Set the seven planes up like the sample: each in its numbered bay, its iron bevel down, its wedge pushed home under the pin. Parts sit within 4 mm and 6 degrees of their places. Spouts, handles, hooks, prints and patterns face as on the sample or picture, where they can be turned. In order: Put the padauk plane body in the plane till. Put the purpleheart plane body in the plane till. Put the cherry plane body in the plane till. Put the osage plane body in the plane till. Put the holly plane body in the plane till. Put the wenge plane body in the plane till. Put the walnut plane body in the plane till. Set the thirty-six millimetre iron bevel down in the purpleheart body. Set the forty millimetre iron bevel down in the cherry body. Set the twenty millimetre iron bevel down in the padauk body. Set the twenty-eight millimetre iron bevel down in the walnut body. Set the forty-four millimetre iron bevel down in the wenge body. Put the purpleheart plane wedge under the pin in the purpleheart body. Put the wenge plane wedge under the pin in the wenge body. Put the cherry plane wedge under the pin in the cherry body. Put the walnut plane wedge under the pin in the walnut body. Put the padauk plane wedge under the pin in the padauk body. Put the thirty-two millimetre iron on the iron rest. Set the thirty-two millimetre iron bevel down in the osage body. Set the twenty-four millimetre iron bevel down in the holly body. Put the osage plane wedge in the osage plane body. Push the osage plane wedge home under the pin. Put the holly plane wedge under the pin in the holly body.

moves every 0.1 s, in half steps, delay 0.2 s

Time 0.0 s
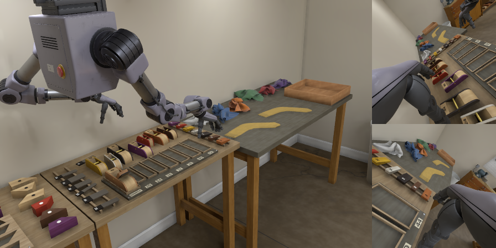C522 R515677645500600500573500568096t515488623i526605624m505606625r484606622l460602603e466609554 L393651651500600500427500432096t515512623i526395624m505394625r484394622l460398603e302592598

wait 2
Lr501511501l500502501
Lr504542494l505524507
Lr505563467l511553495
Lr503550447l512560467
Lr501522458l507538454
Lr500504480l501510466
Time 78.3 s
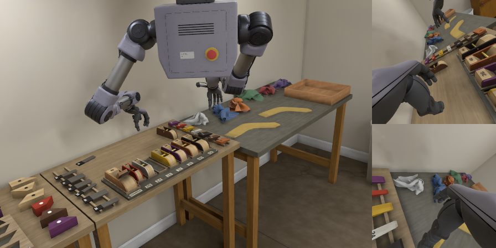C522 R527669724495600495522506597096t515488623i526605624m505606625r484606622l460602603e547608623 L431673672502600503446504416053t515487624i524419625m505418625r489461566l473463559e408614571

L549526583504510499500
L551526586504510496500
L549528583504510496500
L547528581506510497500
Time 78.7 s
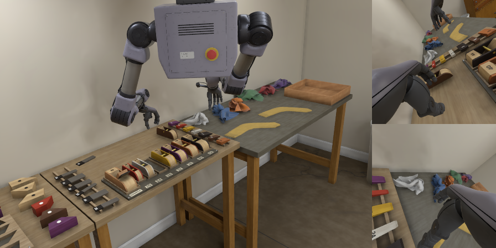C522 R527669724495600495522506597096t515488623i526605624m505606625r484606622l460602603e547608623 L441679689505600506440508420054t515488624i524419625m505418625r489460566l473462560e422622585

L550528584506510497500
L546526577503510497500
L537520561503508497500
L524514541
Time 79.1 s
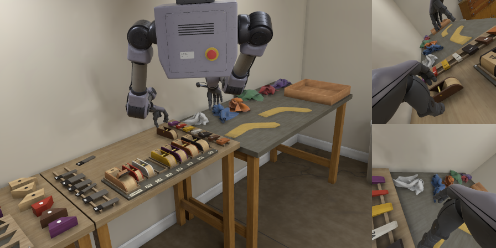C522 R527669723495600495522506597096t515488623i526605624m505606625r484606622l460602603e547608623 L452685707508599509434512426054t515488624i524418625m505418625r489460566l473462560e436623605

L512510519501502499500
L503502506
hold
hold
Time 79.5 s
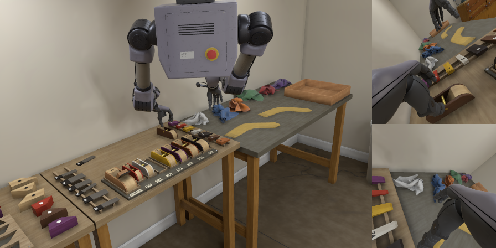C522 R527669724495600495522506597096t515488623i526605624m505606625r484606622l460602603e547608623 L457688715510599510432514428054t515488624i524418625m505418625r489460566l473462560e442620618

L499522499501498501500
L499542499
L500544500
L500536503t500498500i500502500m500502500
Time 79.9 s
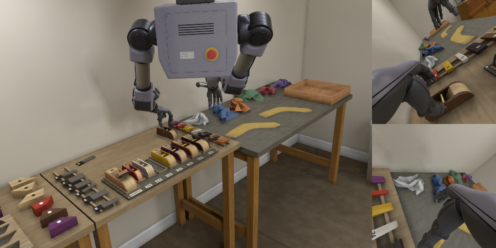C522 R527669724495600495522506597096t515488623i526605624m505606625r484606622l460602603e547608623 L457691715509599510432514428054t515488624i524418625m505418625r489460566l473462560e442620618

L500532500499500501500t500494500i500505500m500505500
L501526499m500505500
L500516500i500505500m500505500
Lt500496500i500505500m500505500
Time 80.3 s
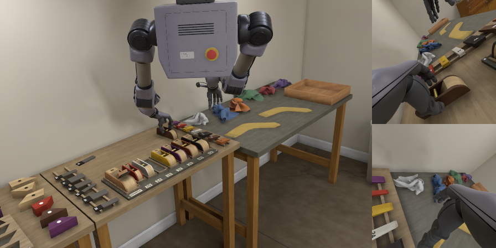C522 R527669724495600495522506597096t515488623i526605624m505606625r484606622l460602603e547608623 L457699715509599510432513428048t515484624i523422625m505421625r489460566l473462560e443618623

Li500505500m500505500
Lt500496500i500505500m500505500
Lt501490498i500505499m500505498l500500499
Lt503469491i499514497m500514495r500500497l500500497
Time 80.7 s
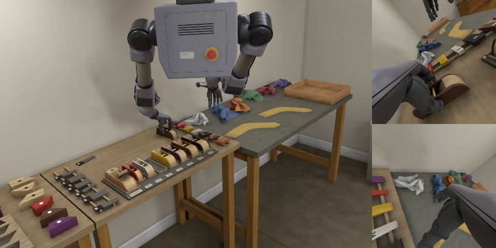C522 R527669724495600495522506597096t515488623i526605624m505606625r484606622l460602603e547608623 L457700715509599510432513428040t515481624i523426626m505426626r489460566l473462560e444617624

Lt505452479i498523492m500522490
Lt506449475i498526491m500525489r500500497l500500497
Lt507449474i498529490m500527488r500500497l500500498
L503500500r500500497l500500498
L503500500t508449474r500500497l500500498
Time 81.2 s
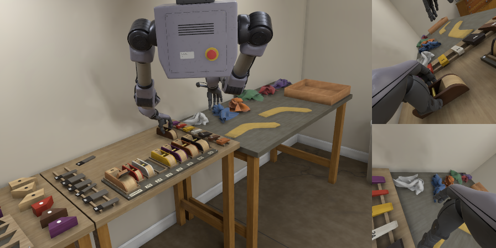C522 R527669724495600495522506597096t515488623i526605624m505606625r484606622l460602603e547608623 L457700715509599510432513428036t514478624i523428625m505427625r489460563l473462556e444617624

Lr500499497l500500498
hold
Lr500499498l500499498
L499490499
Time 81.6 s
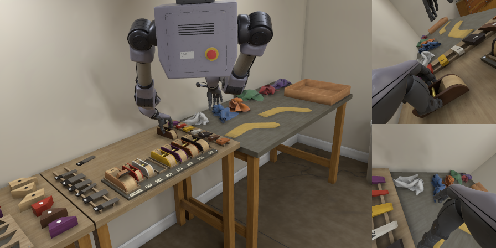C522 R527669724495600495522506597096t515488623i526605624m505606625r484606622l460602603e547608623 L457700715509599510432513428035t513478624i523428625m505427625r488459559l473462554e444617624

L497470494t509449473r500499498l500499498
L490458474
L483456443
L478458414r500499499l500499499
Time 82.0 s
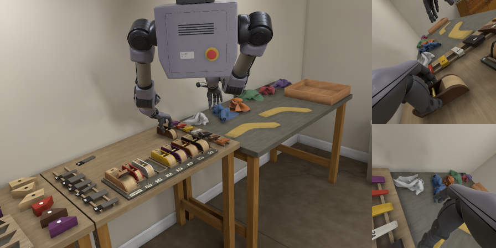C522 R527669723495600495522506597096t515488623i526605624m505606625r484606622l460602603e547608623 L457697714509599510432513428035t513478624i523428625m505427625r488458557l473461552e443618621

L477462404503500500500
L479466403
L479468400501502501500
L480470396501502501500
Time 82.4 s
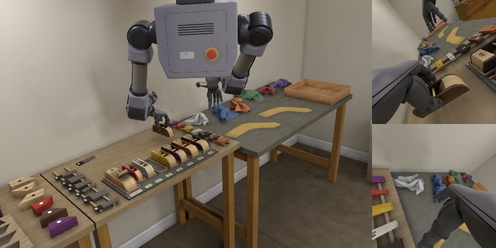C522 R527669723495600495522506597096t515488623i526605624m505606625r484606622l460602603e547608623 L452687695508599511432514428035t514478624i523428625m505427625r488457555l472460551e433625593

L483474402501502501500
L482476397501502501500
L482478394501502501500
L483482393501502501500
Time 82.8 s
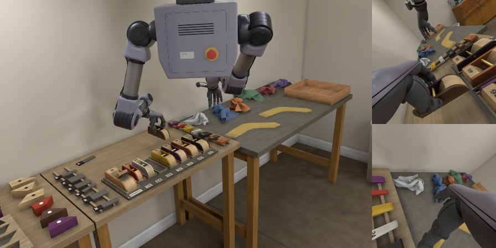C522 R527669724495600495522506597096t515488623i526605624m505606625r484606622l460602603e547608623 L448681673506599512431513429035t514478624i523428625m505427625r488457555l472460551e422620569

L485486397
L486490393501500501500
L488496395503500503500
L490504398
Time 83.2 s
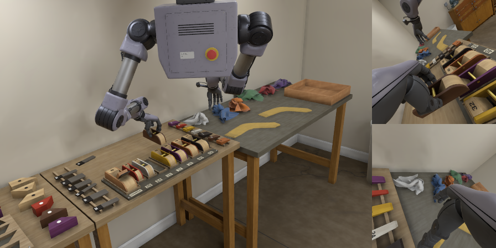C522 R527669724495600495522506597096t515488623i526605624m505606625r484606622l460602603e547608623 L444677649505599514430513429035t514478624i523428625m505427625r488457555l472460551e412608548

L492514396501502501500
L497532408504502502500
L505554422
L509560448501500501500
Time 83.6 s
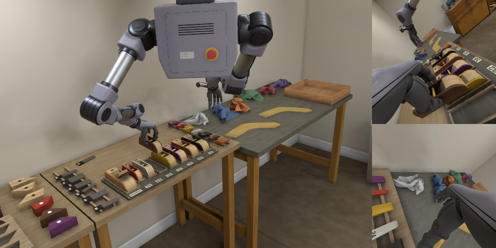C522 R527669724495600495522506597096t515488623i526605624m505606625r484606622l460602603e547608623 L442679627504599516430514430035t514478624i523428625m505427625r488457555l472460551e410595532

L509546478t510449473
L506528495
L503510500
hold
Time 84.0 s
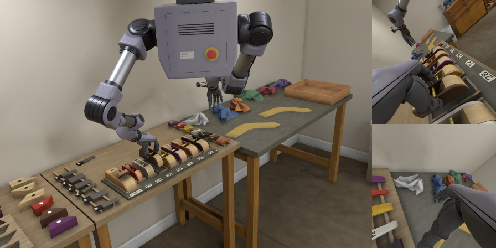C522 R527669723495600495522506597096t515488623i526605624m505606625r484606622l460602603e547608623 L443689618503598517430514430035t515478624i523428625m505428625r488457555l472460551e416597529

hold
hold
L501512501501508504500
L503524500501514507500
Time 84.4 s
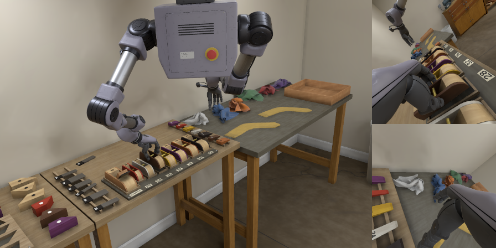C522 R527669724495600495522506597096t515488623i526605624m505606625r484606622l460602603e547608623 L444691617503599517430514430035t517478624i523428625m505428625r488457555l472460551e417597530

L506520497498510504500
L506512492t505448473m500526489
L503508497496500496500
L499510501493500493500
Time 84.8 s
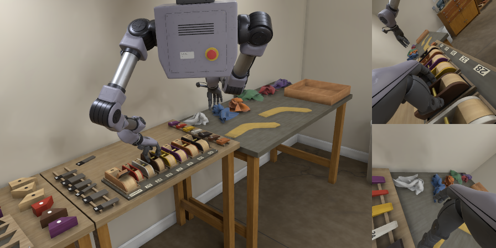C522 R527669724495600495522506597096t515488623i526605624m505606625r484606622l460602603e547608623 L444695617501599517424511436035t517478624i523428625m505428625r488457555l472460551e419600531

L494510505492500491500
L494508505492500494500
L497504503494500497500
hold
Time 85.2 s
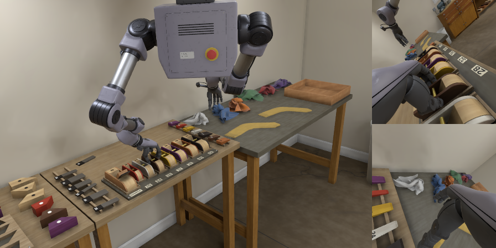C522 R527669724495600495522506597096t515488623i526605624m505606625r484606622l460602603e547608623 L444697617505599512425512435035t516478624i523428625m505428625r488457555l472460551e417601534

hold
L500502500t504459484i498522494m500520493
Lt501485497i499508499m500507498
Lt500501500i500499500m500500501
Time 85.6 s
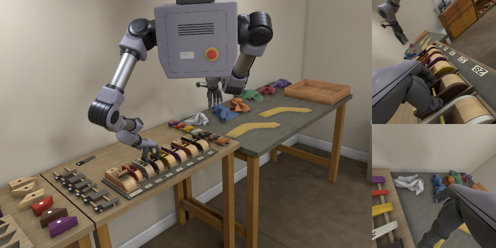C522 R527669724495600495522506597096t515488623i526605624m505606625r484606622l460602603e547608623 L444697617507599510425512435035t516478624i523428625m505428625r488457555l472460551e416602535

Lm500499500
Li500499500
Lt500500499m500499500
Lt500502500i500498500m500497500
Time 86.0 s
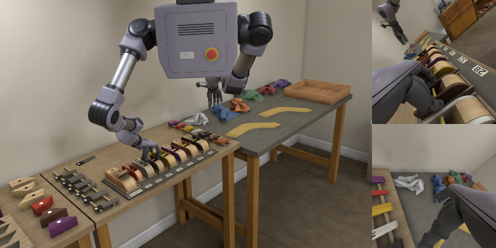C522 R527669724495600495522506597096t515488623i526605624m505606625r484606622l460602603e547608623 L444697618507599510425512435040t516481625i523426625m505427626r488457555l472460551e416602535

Lt500506499i501494499m500493499r500501503l500501503
Lt500508500i501493500m500490499r500502506l501502505
Lt499507500i500496500m500490500r500503507l501502505
L499500499m500490500r500502506l500501505
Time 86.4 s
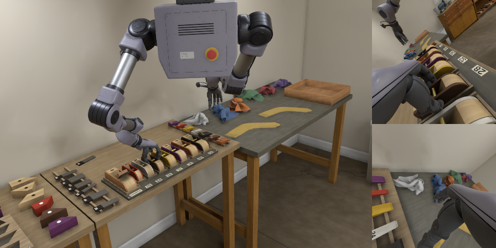C522 R527669724495600495522506597096t515488623i526605624m505606625r484606622l460602603e547608623 L444697618507599510425512435044t516482624i523422625m505425625r488458557l472461552e416602535

L500484500i500502500m500491501r500501504l500500504
L500466500i500503500m500492501r500500503
L500444500t500501501m500499501
L500428500t500497500m500505500l500500501
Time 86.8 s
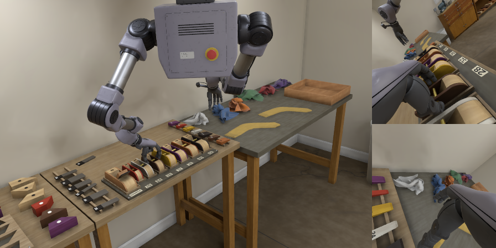C522 R527669724495600495522506597096t515488623i526605624m505606625r484606622l460602603e547608623 L444694617507599510425511435055t515487624i523420625m505415625r489460564l473462558e414599534

L500418500m500507500
L500410500t500497500m500506500
L500424500m500504500
L501448501501500499500m500503500
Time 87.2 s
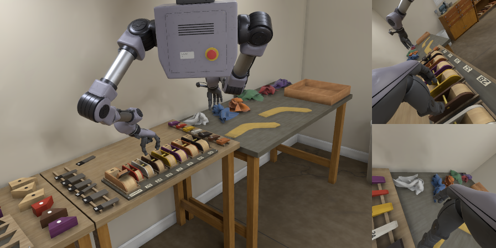C522 R527669724495600495522506597096t515488623i526605624m505606625r484606622l460602603e547608623 L444681617506599510425511435051t515486624i523422625m505418625r489460566l473462559e408592531

L501474501
L500494500
hold
hold
